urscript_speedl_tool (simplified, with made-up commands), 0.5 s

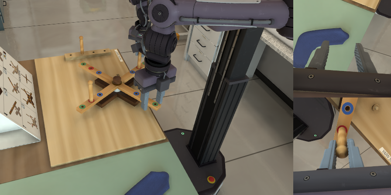R 32 706 1106, -1 100 -1, -95 0 30, 18. L 64 554 607, 0 100 0, 82 0 57, 44. Base. Camera 1674, 6 66 75, 100 -9 0

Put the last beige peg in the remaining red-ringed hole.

right: speedl(in_tool([0.001, 0.001, -0.001, 0.00, 0.00, -0.01]), a=5)
right: rq_move(148)
left: speedl(in_tool([0.000, 0.000, 0.000, 0.00, 0.00, 0.00]), a=5)
left: rq_move(153)
set_base([0.000, 0.000, 0.000])
